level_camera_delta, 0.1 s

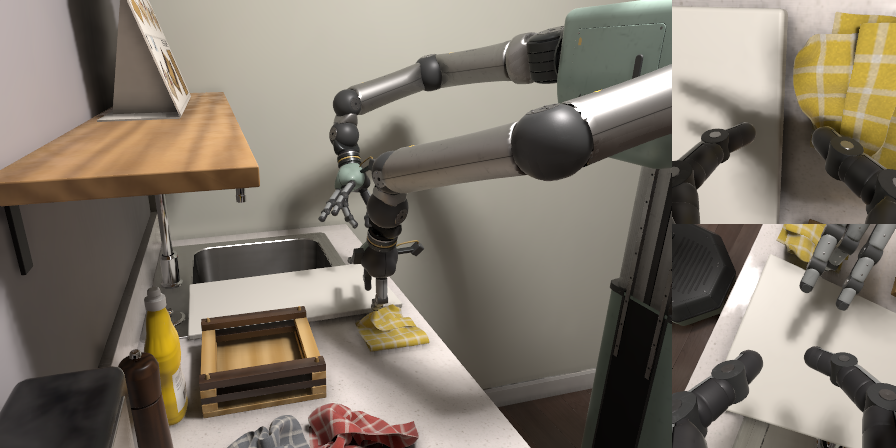R 56 392 1124, 16 82 -56, -75 -27 -61, 29, tips 0 -24 145, 23 102 129, 0 22 147, -23 103 129. L 72 493 936, -9 94 33, 21 34 -92, 40, tips 0 30 145, 23 -103 129, 0 -28 147, -23 -101 131. Base. Camera 1465, 0 33 94, 100 1 0

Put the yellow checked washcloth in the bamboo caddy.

R500500500500500500501t500500500m500500500r500500500 L508493483493500498501t500500500i500500500m500500500r500498498 B500500500
